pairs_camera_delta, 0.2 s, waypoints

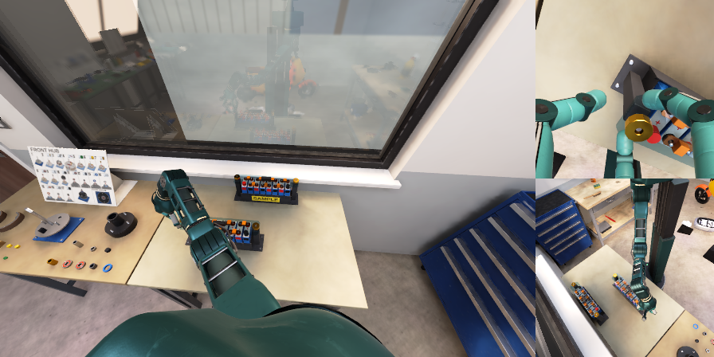R -368 162 741, 1 70 71, 100 6 -6, 45, tips 0 -30 152, 25 15 152, -30 17 153. Base. Head 34 46. Camera 1651, 0 -70 -72

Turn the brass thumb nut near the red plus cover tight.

position x=-8 y=-6 z=+6 rotation rx=+0.2 ry=-0.1 rz=+0.1 grip=-5 thumb thumb_x=+0 thumb_y=+0 thumb_z=+0 index index_x=+0 index_y=-1 index_z=+0 middle middle_x=+6 middle_y=-3 middle_z=-1 | base forward=+0 left=+0 turn_left=+0.0
